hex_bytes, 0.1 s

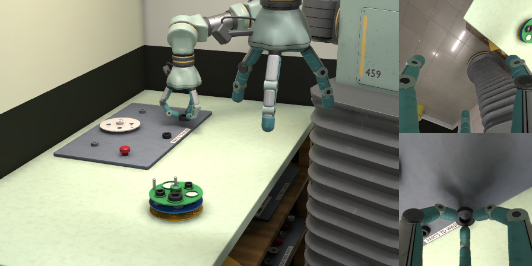R -48 594 1757, 0 100 0, 100 0 8, 28, tips 0 -23 132, 19 11 132, -19 10 132. L 116 309 962, 0 100 0, -70 0 72, 142, tips 0 82 147, 71 -41 147, -71 -41 147. Base. Camera 1430, 0 34 94, 100 1 0

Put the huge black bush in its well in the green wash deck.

6D77F87EA7FF802892E79800800800800800800800800800800800800800800800000800800800800800800800800800800800800
